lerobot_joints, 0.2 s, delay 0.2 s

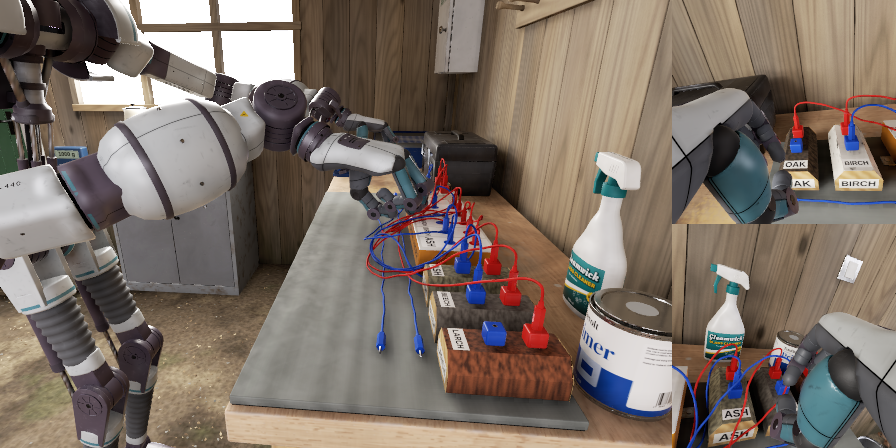R joints 45 42 -40 106 7 -73 78, 792 -268 174, 44 9 -89, 79 -51 34, 4, tips 24 41 133, 27 75 135, 8 54 93. L joints 51 64 -53 99 34 -40 73, 774 403 150, 36 -29 -89, -90 -35 -25, 4, tips 24 -41 133, 26 -76 135, 9 -55 93. Torso joints 566. Base. Camera 741 -882 377, -9 94 -33, 100 9 0
{"right_j1.pos": 44.9, "right_j2.pos": 41.5, "right_j3.pos": -39.6, "right_j4.pos": 105.6, "right_j5.pos": 6.7, "right_j6.pos": -72.8, "right_j7.pos": 77.9, "right_grip.pos": 3, "right_thumb_x.pos": 23.9, "right_thumb_y.pos": 40.9, "right_thumb_z.pos": 132.9, "right_index_x.pos": 26.6, "right_index_y.pos": 75.4, "right_index_z.pos": 135.1, "right_middle_x.pos": 8.4, "right_middle_y.pos": 54.3, "right_middle_z.pos": 93.3, "left_j1.pos": 51.4, "left_j2.pos": 64.2, "left_j3.pos": -53.1, "left_j4.pos": 99.0, "left_j5.pos": 34.4, "left_j6.pos": -40.3, "left_j7.pos": 73.4, "left_grip.pos": 3, "left_thumb_x.pos": 24.2, "left_thumb_y.pos": -40.9, "left_thumb_z.pos": 133.3, "left_index_x.pos": 26.5, "left_index_y.pos": -75.6, "left_index_z.pos": 135.4, "left_middle_x.pos": 8.9, "left_middle_y.pos": -54.8, "left_middle_z.pos": 92.7, "t1.pos": 566.1, "forward.pos": 0.0, "left.pos": 0.0, "turn_left.pos": 0.0}

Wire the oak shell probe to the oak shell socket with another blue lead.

{"right_j1.pos": 47.9, "right_j2.pos": 49.2, "right_j3.pos": -43.0, "right_j4.pos": 103.6, "right_j5.pos": 18.8, "right_j6.pos": -69.7, "right_j7.pos": 61.6, "right_grip.pos": 3, "right_thumb_x.pos": 23.9, "right_thumb_y.pos": 40.8, "right_thumb_z.pos": 132.8, "right_index_x.pos": 26.6, "right_index_y.pos": 75.4, "right_index_z.pos": 135.0, "right_middle_x.pos": 8.5, "right_middle_y.pos": 54.2, "right_middle_z.pos": 92.9, "left_j1.pos": 55.4, "left_j2.pos": 65.9, "left_j3.pos": -57.9, "left_j4.pos": 100.3, "left_j5.pos": 37.8, "left_j6.pos": -47.2, "left_j7.pos": 59.6, "left_grip.pos": 3, "left_thumb_x.pos": 24.2, "left_thumb_y.pos": -41.7, "left_thumb_z.pos": 132.9, "left_index_x.pos": 26.5, "left_index_y.pos": -74.9, "left_index_z.pos": 134.9, "left_middle_x.pos": 8.9, "left_middle_y.pos": -54.4, "left_middle_z.pos": 92.2, "t1.pos": 566.5, "forward.pos": -0.1, "left.pos": 0.0, "turn_left.pos": 0.0}
